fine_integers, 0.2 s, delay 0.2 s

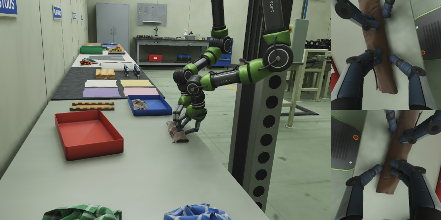R 255 -48 845, 34 40 -85, 82 33 47, 17, tips 0 -17 146, 12 16 147, -12 16 147. L 265 42 846, 34 -40 -85, -81 33 -48, 17, tips 0 17 145, 12 -16 147, -12 -16 147. Base. Camera 637 1257 1316, -22 -93 -29, -98 21 4
25521,-4780,84544,15804,24972,8226,1662,0,-1743,14574,1152,1623,14656,-1152,1635,14659,26455,4194,84627,-15698,25034,-8265,1658,0,1735,14532,1151,-1621,14703,-1152,-1645,14706,0,0,0

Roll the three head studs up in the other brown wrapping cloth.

26837,-4758,84512,15803,24965,8224,1667,0,-1734,14578,1151,1588,14668,-1151,1610,14684,27615,4166,84515,-15698,25050,-8245,1651,0,1726,14536,1152,-1609,14708,-1151,-1641,14712,8,-5,0
